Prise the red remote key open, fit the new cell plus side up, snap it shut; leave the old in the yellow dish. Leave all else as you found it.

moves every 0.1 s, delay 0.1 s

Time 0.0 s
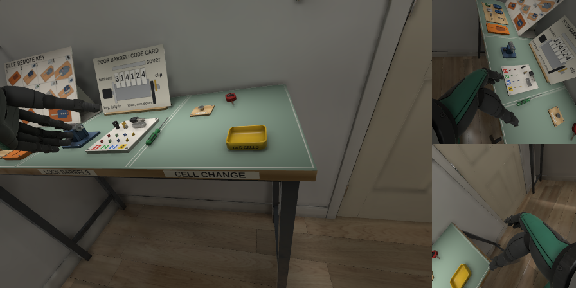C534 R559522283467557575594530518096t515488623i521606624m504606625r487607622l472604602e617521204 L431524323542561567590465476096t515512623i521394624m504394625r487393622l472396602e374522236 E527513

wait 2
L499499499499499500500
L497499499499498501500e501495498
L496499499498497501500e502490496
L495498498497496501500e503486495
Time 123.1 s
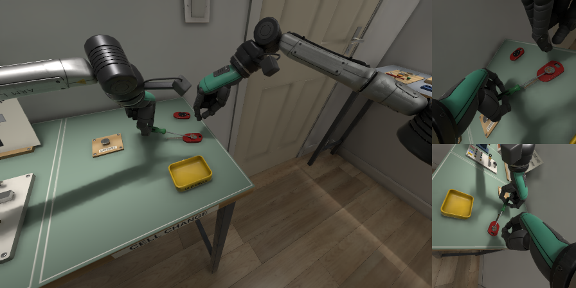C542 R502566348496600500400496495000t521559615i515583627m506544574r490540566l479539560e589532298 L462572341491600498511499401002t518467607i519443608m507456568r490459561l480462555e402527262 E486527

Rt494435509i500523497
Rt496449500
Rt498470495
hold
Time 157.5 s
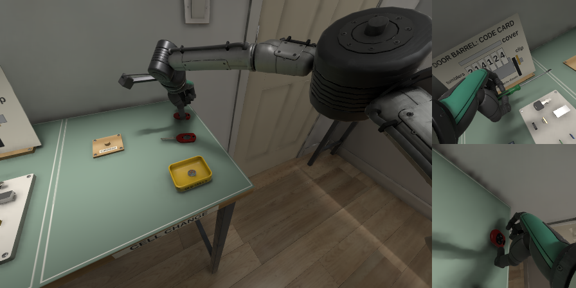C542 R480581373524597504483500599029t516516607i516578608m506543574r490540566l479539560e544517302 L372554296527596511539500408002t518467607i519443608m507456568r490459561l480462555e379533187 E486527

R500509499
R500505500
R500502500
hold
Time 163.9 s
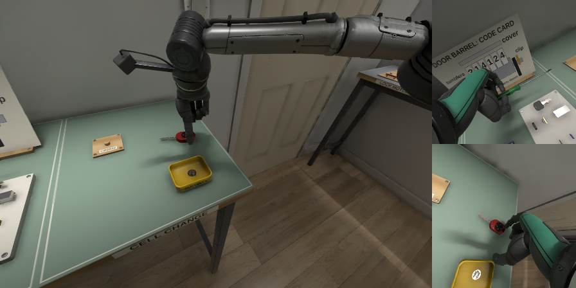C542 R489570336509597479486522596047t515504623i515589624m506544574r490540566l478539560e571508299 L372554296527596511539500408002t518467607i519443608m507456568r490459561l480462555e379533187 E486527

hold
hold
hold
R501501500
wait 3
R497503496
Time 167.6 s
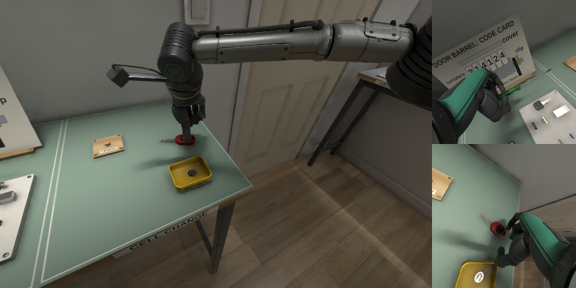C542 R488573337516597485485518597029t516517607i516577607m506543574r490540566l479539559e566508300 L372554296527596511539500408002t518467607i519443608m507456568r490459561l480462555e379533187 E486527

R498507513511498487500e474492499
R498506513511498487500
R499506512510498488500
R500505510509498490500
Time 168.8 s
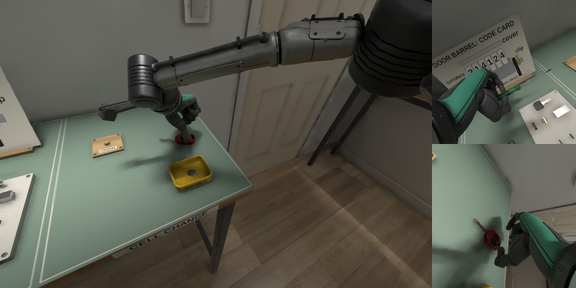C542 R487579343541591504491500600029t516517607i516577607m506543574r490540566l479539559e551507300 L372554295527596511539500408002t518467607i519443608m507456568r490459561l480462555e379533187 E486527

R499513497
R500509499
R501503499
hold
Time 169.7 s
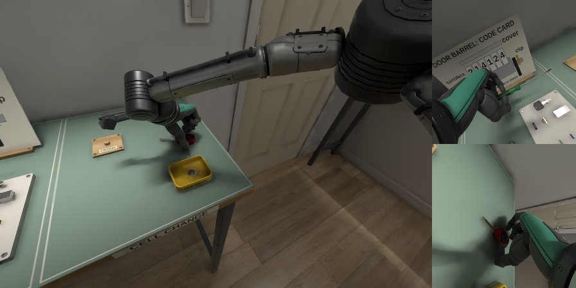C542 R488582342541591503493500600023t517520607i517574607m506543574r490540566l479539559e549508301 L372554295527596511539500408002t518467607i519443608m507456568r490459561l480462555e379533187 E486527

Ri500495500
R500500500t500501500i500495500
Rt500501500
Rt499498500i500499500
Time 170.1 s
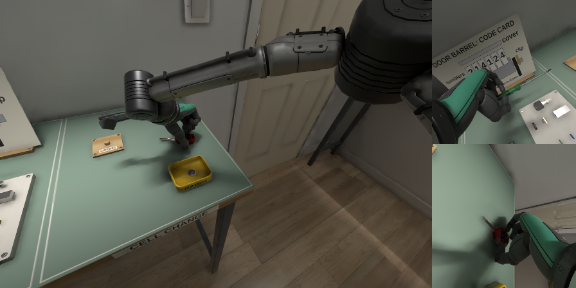C542 R487582342541591503493500600020t517522606i517570608m506543574r490540566l479539559e549508301 L372554295527596511539500408002t518467607i519443608m507456568r490459561l480462555e379533187 E486527

Rt500501499i501498499m500500498r500500498l500500499
Ri500498499m500500497r500500497l500500498
Rt501505499i501496499m500500497l500500497
Rm500500497r500500497
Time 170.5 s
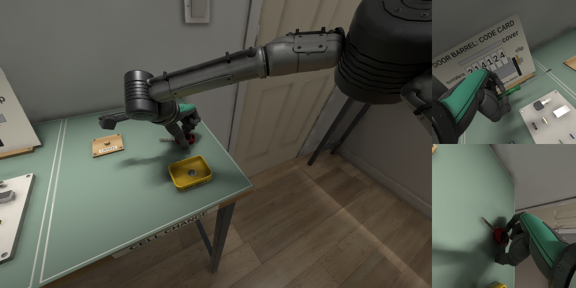C542 R487582342541591503493500600020t517522606i517570607m506544571r490540564l479539557e549508301 L372554296527596511539500408002t518467607i519443608m507456568r490459561l480462555e379533187 E486527

Ri501495499m500500497r500500497l501501498
Rt501505499i501493498m500500497r500500497l501501498
R500500500t501506499m500500497r500500497l501501498
R500497500t501507498i501492497m500500497l500500498
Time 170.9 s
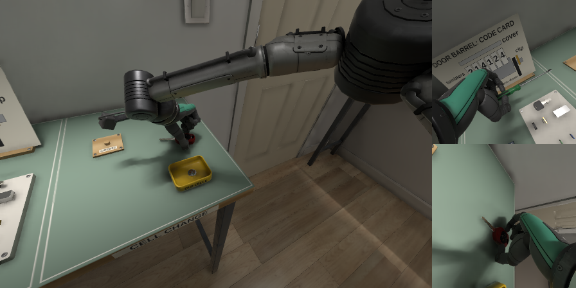C542 R487582342541591503493500600019t517522607i517570608m506544568r490540561l479540555e549508301 L372554296527596511539500408002t518467607i519443608m507456568r490459561l480462555e379533187 E486527

R500493500
R500489500500501500500t500509497i501491497m500500497r500501498l500501498
R500487500t500506498i501493498e500493497
Rt500504499i501495499m500501498e500493497
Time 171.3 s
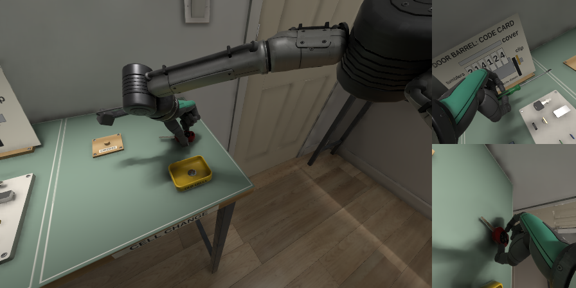C542 R487578342541591503494500600019t517522607i517570608m506544565r491541558l479541553e550507300 L372554295527596511539500408002t518467607i519443608m507456568r490459561l480462555e379533187 E486527

R500496499r499501499
Rm500501500
Rm500500501
hold
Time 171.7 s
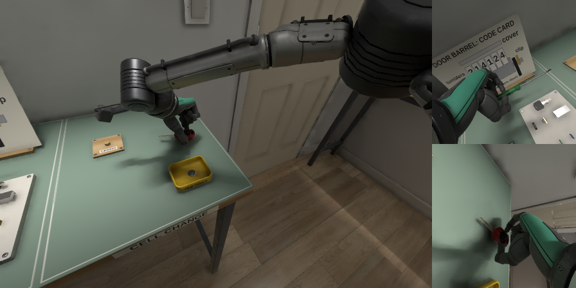C542 R487578342541591503494500600020t517522607i517569608m506545564r490542558l479541552e549506300 L372554296527596511539500408002t518467607i519443608m507456568r490459561l480462555e379533187 E486527

R501499500
R501493500
R500486500
R500478500
R500474499
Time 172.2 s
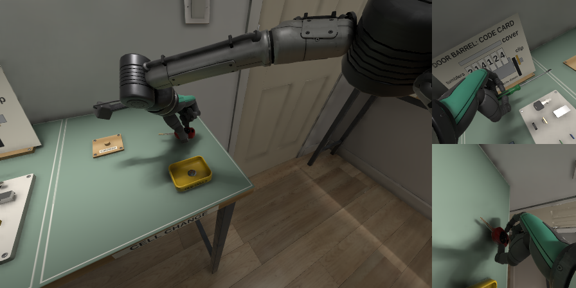C542 R487574343541591503494500600020t517522607i517569608m506544565r490542558l479541552e550504299 L372554296527596511539500408002t518467607i519443608m507456568r490459561l480462555e379533187 E486527

R500475500
R500479500
R501489500
R500495499
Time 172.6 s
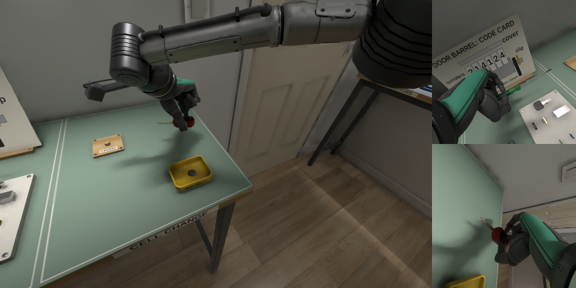C542 R487565343541591503494500600020t517522607i517569608m506544565r490542558l479541552e551502298 L372554296527596511539500408002t518467607i519443608m507456568r490459561l480462555e379533187 E486527

hold
R500499500
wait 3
B500500504
B500500514
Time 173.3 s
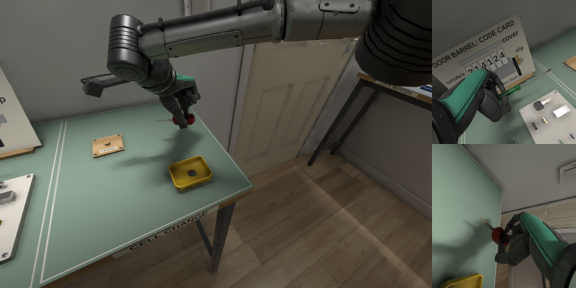C542 R487565343541591503494500600020t517522607i517569608m506544565r490542558l479541552e551502298 L372554296527596511539500408002t518467607i519443608m507456568r490459561l480462555e379533187 E486527

B500500529
B500501543
B500501556
B499501567
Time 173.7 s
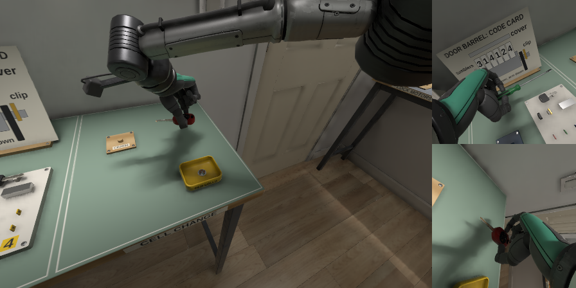C542 R487565343541591502494500600020t517522607i517569608m506544565r490542558l479541552e551502298 L372554296527596511539500408002t518467607i519443608m507456568r490459561l480462555e379533187 E486527

B499501574
B499501578
B500501578
B500501575
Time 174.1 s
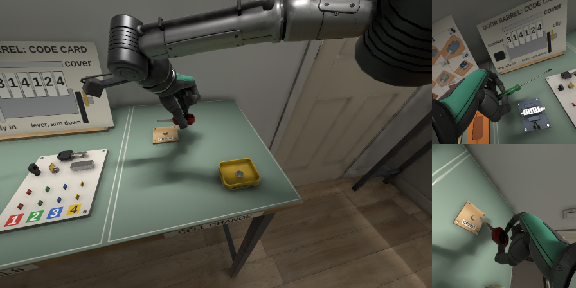C542 R487565343541591503494500600020t517522607i517569608m506544565r490542558l479541552e549502299 L372554296527596511539500408002t518467607i519443608m507456568r490459561l480462555e379533184 E486527

B500501568
B499501559
B499500547
B500500533
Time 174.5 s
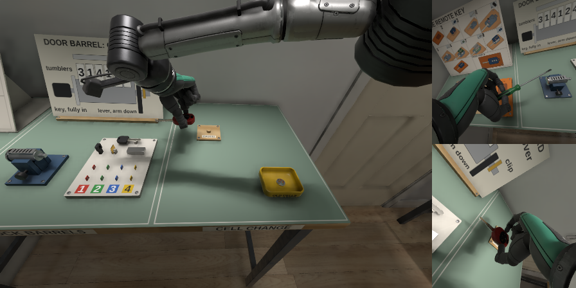C542 R487565343541591502494500600020t517522607i517569608m506544565r490542558l479541552e550502298 L372554296527596511539500408002t518467607i519443608m507456568r490459561l480462555e379533185 E486527

B500500517
hold
hold
hold
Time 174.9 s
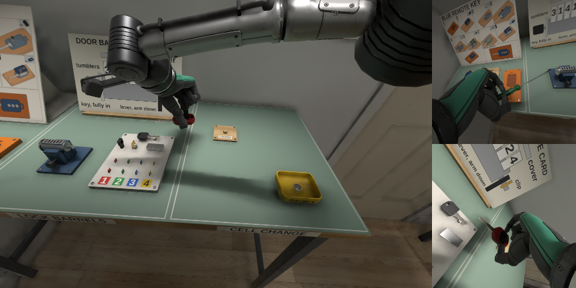C542 R487565343541591503494500600020t517522607i517569608m506544565r490542558l479541552e551502298 L372554296527596511539500408002t518467607i519443608m507456568r490459561l480462555e379533187 E486527

hold
hold
R505501503500495500500
R511502507500489500500
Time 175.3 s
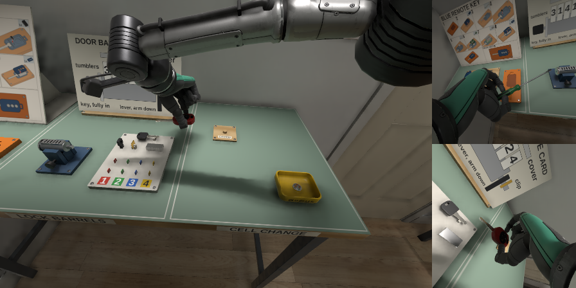C542 R488565343541591503492500600020t517522607i517569608m506544565r490542558l479541552e552502298 L372554296527596511539500408002t518467607i519443608m507456568r490459561l480462555e379533187 E486527

R519504511500483500500
R523505514500479500500
R528507517500474500500i500495498r500501500
R531508519500471500500t500505498i501494498e555508493
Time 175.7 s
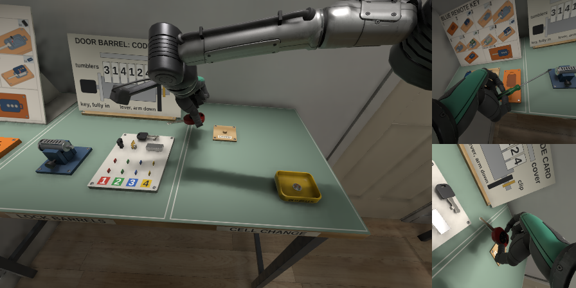C542 R496567349538591515464500593020t517522607i517569608m506544565r490542558l479541552e568503298 L372554296527596511539500408002t518467607i519443608m507456568r490459561l480462555e379533187 E486527

R533508519500470500500t500506497i501493497m500500499r500501499l500500499e557511489
R532507519500470501500t500507497e553515487
R533508520500469501500t500508497i501492496m500501498l500501499e548519486
R533508520500469500500i501491496r500501499
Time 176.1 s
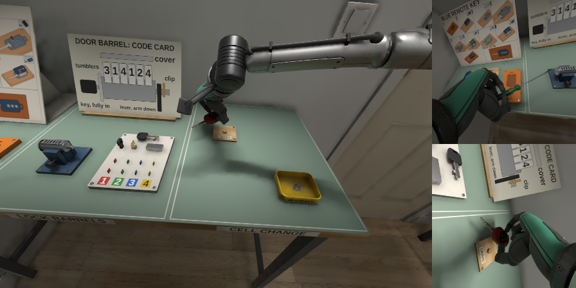C542 R510571358527592530425500566020t517523607i517570608m506545563r490542557l478542551e589509293 L372554296527596511539500408002t518467607i519443608m507456568r490459561l480462555e379533187 E486527

R533508521501469500500
R533508521500470500500
R533508521500470500500
R532507521501470500500
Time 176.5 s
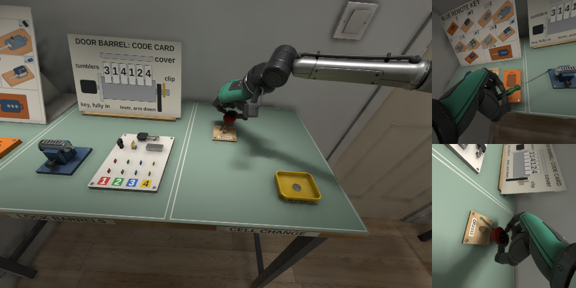C542 R521574366514592537406500535020t517522607i517569608m506545563r490543556l478542551e602518288 L372554296527596511539500408002t518467607i519443608m507456568r490459561l480462555e379533187 E486527

R531508520501471500500
R530508519501471500500
R523511515500474500500
R516513511500478500500
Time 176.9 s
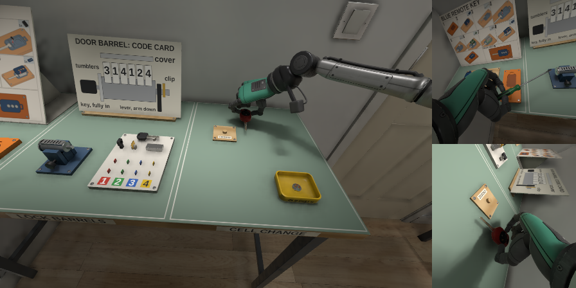C542 R533579374497592540400499494020t517522607i517569608m506545563r490543556l478542551e603527289 L372554296527596511539500408002t518467607i519443608m507456568r490459561l480462555e379533187 E486527

R508513506501484500500
R504510503501489500500t499507497i501492497
R502506500501494500500i501493497
Rt499504498i501495498
